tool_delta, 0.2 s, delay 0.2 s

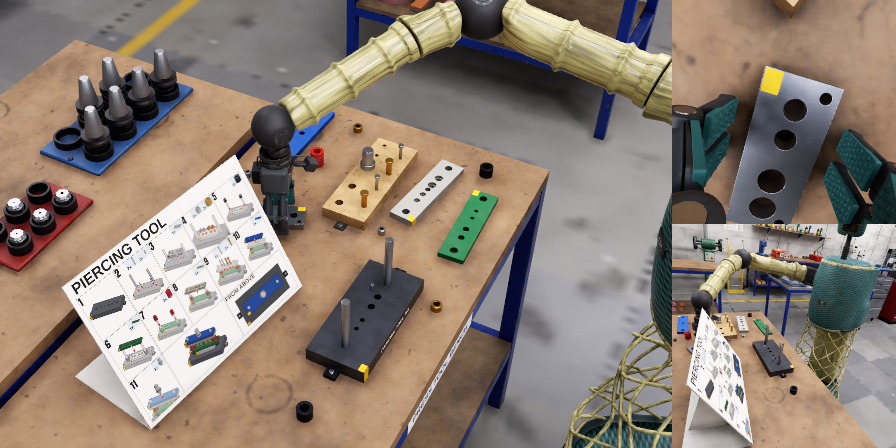R -122 1369 1490, 1 100 0, -10 0 -100, 84. Base. Camera 1387, 0 68 73, 100 0 0

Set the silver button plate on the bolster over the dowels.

R500499500500499501460 B500500500
